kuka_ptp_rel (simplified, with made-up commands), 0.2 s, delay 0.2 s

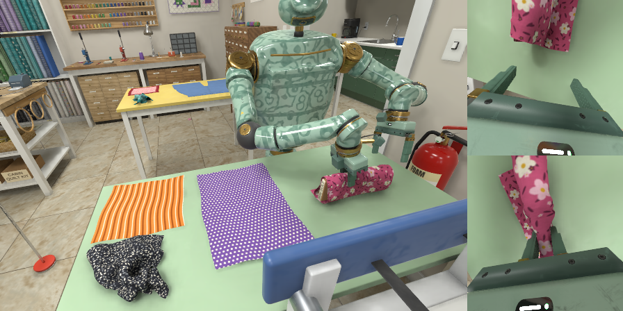R joints 64 12 -57 86 102 -118 10, 503 -7 871, -4 25 -97, 100 -1 -5, 22. L joints 55 50 -53 126 95 -112 7, 447 197 895, 25 -14 -96, -97 0 -25, 110. Torso joints 290. Base. Camera 995 -493 1338, -84 19 -51, 25 97 -5

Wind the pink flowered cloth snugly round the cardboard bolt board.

R: PTP_REL {A1 -2.88, A2 1.21, A3 -0.23, A4 6.41, A5 -7.32, A6 1.02, A7 1.13}
R: GRIP(18.8)
L: PTP_REL {A1 -0.06, A2 -0.03, A3 0.00, A4 -0.06, A5 -0.07, A6 0.04, A7 -0.06}
L: GRIP(110.0)
